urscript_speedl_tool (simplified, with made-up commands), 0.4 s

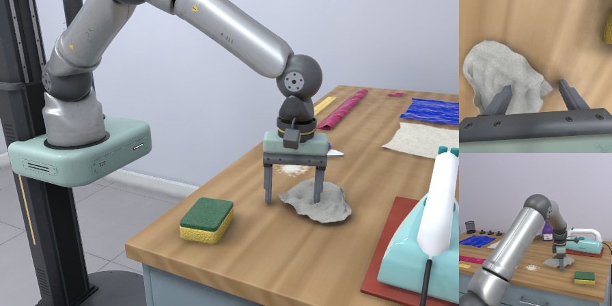R 109 365 708, -2 100 0, -99 -2 15, 78. Camera 379, -1 36 93, 100 2 0

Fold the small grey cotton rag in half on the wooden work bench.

speedl(in_tool([0.000, 0.012, 0.000, 0.01, 0.00, 0.00]), a=5)
rq_move(74)
